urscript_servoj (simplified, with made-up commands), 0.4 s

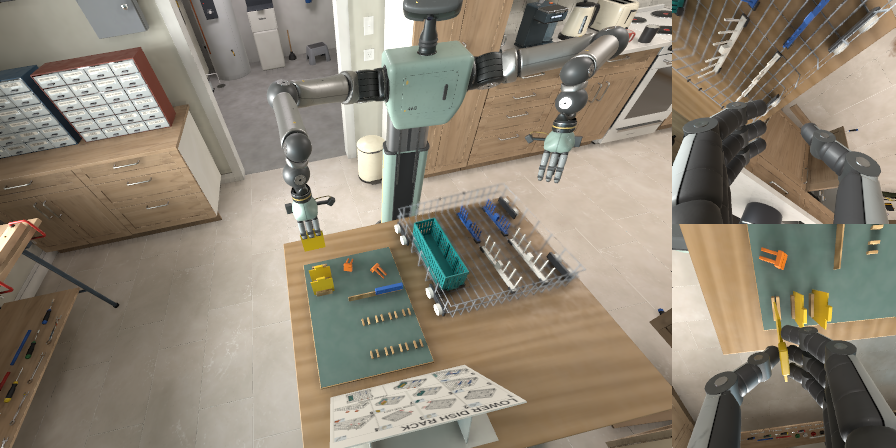R joints 120 59 -123 81 -80 15 102, 568 -481 255, 8 2 -100, 99 12 8, 3, tips 0 -12 145, 23 6 147, 0 9 147, -23 7 146. L joints 134 69 -120 128 -81 5 107, 471 341 301, 28 1 -96, -73 64 -21, 35, tips 0 27 145, 23 -26 146, 0 -26 146, -23 -26 147. Torso joints 835. Base. Camera 1220 -365 1014, -66 -3 -75, 6 99 -10
right: servoj([2.0935, 1.0266, -2.1527, 1.4109, -1.3999, 0.2668, 1.7875])
right: rq_move(249)
right: set_thumb([0.000, -0.012, 0.145])
right: set_index([0.023, 0.006, 0.147])
right: set_middle([0.000, 0.009, 0.147])
right: set_ring([-0.023, 0.007, 0.146])
left: servoj([2.3449, 1.2001, -2.0897, 2.2368, -1.4221, 0.0896, 1.8689])
left: rq_move(183)
left: set_thumb([0.000, 0.027, 0.145])
left: set_index([0.023, -0.026, 0.146])
left: set_middle([0.000, -0.026, 0.146])
left: set_ring([-0.023, -0.026, 0.147])
set_torso([0.835])
set_base([0.000, 0.000, 0.0000])

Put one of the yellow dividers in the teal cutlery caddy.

right: servoj([2.0980, 0.9244, -2.1540, 1.5324, -1.3367, 0.2935, 2.0131])
right: rq_move(255)
right: set_thumb([0.000, 0.000, 0.140])
right: set_index([0.023, 0.000, 0.145])
right: set_middle([0.000, 0.001, 0.144])
right: set_ring([-0.023, 0.002, 0.145])
left: servoj([2.3461, 1.2001, -2.0891, 2.2363, -1.4231, 0.0910, 1.8685])
left: set_thumb([0.000, 0.028, 0.145])
set_base([0.000, 0.000, 0.0003])
